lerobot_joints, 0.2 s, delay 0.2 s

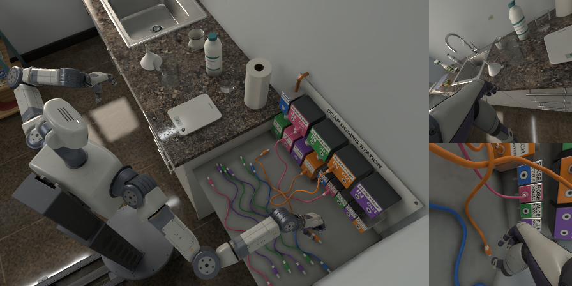R joints -38 60 51 80 37 -49 -17, 305 -854 48, -21 -60 -78, 94 -33 0, 15, tips 15 25 124, 15 68 125, 7 43 74, -10 40 66, -22 39 59. L joints 94 60 -59 140 80 -103 74, 401 199 272, 0 0 -100, -100 0 0, 96, tips 15 12 123, 21 -106 124, 4 -106 125, -13 -107 122, -28 -104 102. Torso joints 627. Base. Camera -152 -688 1375, 42 26 -87, 47 -88 -4
{"right_j1.pos": -37.5, "right_j2.pos": 59.7, "right_j3.pos": 50.7, "right_j4.pos": 79.7, "right_j5.pos": 37.4, "right_j6.pos": -49.2, "right_j7.pos": -17.3, "right_grip.pos": 16, "right_thumb_x.pos": 15.2, "right_thumb_y.pos": 25.5, "right_thumb_z.pos": 124.2, "right_index_x.pos": 15.2, "right_index_y.pos": 68.0, "right_index_z.pos": 125.3, "right_middle_x.pos": 6.6, "right_middle_y.pos": 43.4, "right_middle_z.pos": 73.9, "right_ring_x.pos": -9.7, "right_ring_y.pos": 40.3, "right_ring_z.pos": 65.7, "right_little_x.pos": -21.5, "right_little_y.pos": 39.4, "right_little_z.pos": 59.4, "left_j1.pos": 93.8, "left_j2.pos": 59.6, "left_j3.pos": -59.3, "left_j4.pos": 139.5, "left_j5.pos": 80.3, "left_j6.pos": -103.0, "left_j7.pos": 74.5, "left_grip.pos": 100, "left_thumb_x.pos": 15.1, "left_thumb_y.pos": 12.0, "left_thumb_z.pos": 123.1, "left_index_x.pos": 21.1, "left_index_y.pos": -105.7, "left_index_z.pos": 124.2, "left_middle_x.pos": 4.0, "left_middle_y.pos": -106.2, "left_middle_z.pos": 125.3, "left_ring_x.pos": -12.5, "left_ring_y.pos": -106.9, "left_ring_z.pos": 121.5, "left_little_x.pos": -28.1, "left_little_y.pos": -104.4, "left_little_z.pos": 102.2, "t1.pos": 627.3, "forward.pos": 0.0, "left.pos": 0.0, "turn_left.pos": 0.0}

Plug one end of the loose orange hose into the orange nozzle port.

{"right_j1.pos": -36.4, "right_j2.pos": 59.0, "right_j3.pos": 47.9, "right_j4.pos": 78.1, "right_j5.pos": 36.6, "right_j6.pos": -45.6, "right_j7.pos": -17.5, "right_grip.pos": 15, "right_thumb_x.pos": 15.1, "right_thumb_y.pos": 26.0, "right_thumb_z.pos": 124.2, "right_index_x.pos": 15.1, "right_index_y.pos": 68.0, "right_index_z.pos": 125.3, "right_middle_x.pos": 6.6, "right_middle_y.pos": 43.3, "right_middle_z.pos": 74.0, "right_ring_x.pos": -9.7, "right_ring_y.pos": 39.6, "right_ring_z.pos": 65.0, "right_little_x.pos": -21.1, "right_little_y.pos": 39.3, "right_little_z.pos": 58.8, "left_j1.pos": 93.8, "left_j2.pos": 59.5, "left_j3.pos": -59.3, "left_j4.pos": 139.5, "left_j5.pos": 80.3, "left_j6.pos": -103.0, "left_j7.pos": 74.5, "left_grip.pos": 100, "left_thumb_x.pos": 15.1, "left_thumb_y.pos": 12.0, "left_thumb_z.pos": 123.1, "left_index_x.pos": 21.1, "left_index_y.pos": -105.7, "left_index_z.pos": 124.2, "left_middle_x.pos": 4.0, "left_middle_y.pos": -106.2, "left_middle_z.pos": 125.3, "left_ring_x.pos": -12.5, "left_ring_y.pos": -106.9, "left_ring_z.pos": 121.5, "left_little_x.pos": -28.1, "left_little_y.pos": -104.4, "left_little_z.pos": 102.2, "t1.pos": 627.3, "forward.pos": 0.0, "left.pos": 0.0, "turn_left.pos": 0.0}
